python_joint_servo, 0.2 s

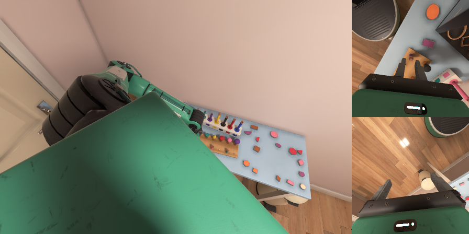R joints -35 104 -4 107 90 -48 21, 409 -560 254, 0 0 -100, 0 100 0, 110. L joints 32 55 -78 108 46 -67 26, 389 289 69, -1 1 -100, 54 84 0, 26. Torso joints 865. Base. Head 52 57. Camera 97 54 863, 33 43 -84, 79 -62 0
right.servo_j([-0.615, 1.808, -0.074, 1.865, 1.571, -0.845, 0.362])
right.gripper.move(0.110)
left.servo_j([0.553, 0.960, -1.364, 1.880, 0.799, -1.167, 0.456])
left.gripper.move(0.026)
torso.move(0.865)
base.move(0.000, 0.000, 0.000)
head.move(0.908, 0.997)

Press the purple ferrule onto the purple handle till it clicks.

left.servo_j([0.553, 0.961, -1.364, 1.880, 0.800, -1.166, 0.454])
